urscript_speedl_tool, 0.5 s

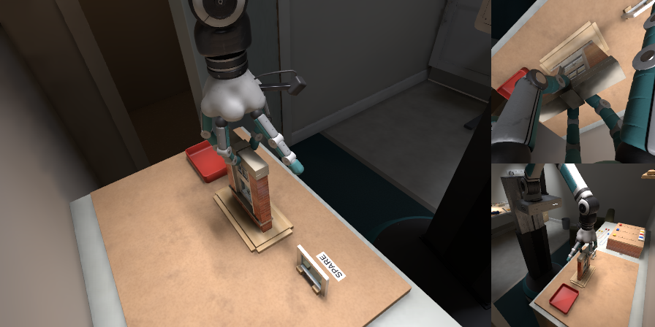R -47 348 423, 0 100 0, -86 0 -51, 33, tips 0 -22 147, 113 -37 129, 15 20 147, -15 20 147, -113 -36 129. Camera 551, -8 67 74, 99 11 0

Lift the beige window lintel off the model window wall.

speedl(in_tool([0.000, 0.000, 0.000, 0.00, 0.00, 0.00]), a=5)
rq_move(233)
set_thumb([0.000, 0.022, -0.012])
set_index([-0.013, 0.003, 0.011])
set_middle([-0.011, -0.015, -0.010])
set_ring([0.012, -0.016, -0.009])
set_little([0.012, 0.004, 0.010])
